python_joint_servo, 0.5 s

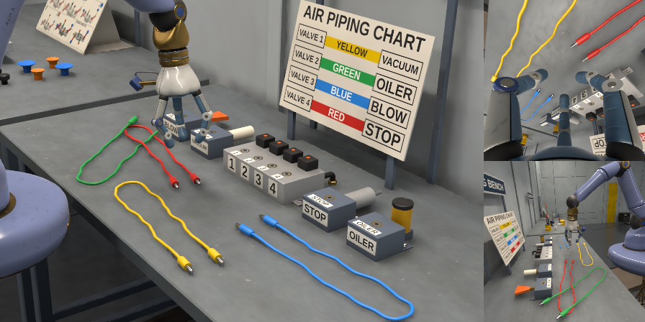R joints -10 19 18 109 -20 52 6, 466 141 130, 10 -14 -98, 84 55 1, 48, tips 0 -38 146, 25 15 147, -25 15 147. Torso joints 530. Base. Camera 317 -1325 714, 16 90 -40, 98 -17 1
arm.servo_j([-0.167, 0.340, 0.321, 1.907, -0.356, 0.916, 0.107])
arm.gripper.move(0.048)
arm.move_thumb(0.000, -0.038, 0.146)
arm.move_index(0.025, 0.015, 0.147)
arm.move_middle(-0.025, 0.015, 0.147)
torso.move(0.530)
base.move(0.000, 0.000, 0.000)

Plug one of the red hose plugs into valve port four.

arm.servo_j([-0.403, 0.622, 0.228, 1.701, -0.446, 0.932, 0.574])
arm.gripper.move(0.023)
arm.move_thumb(0.000, -0.027, 0.146)
arm.move_index(0.021, 0.012, 0.147)
arm.move_middle(-0.021, 0.012, 0.147)
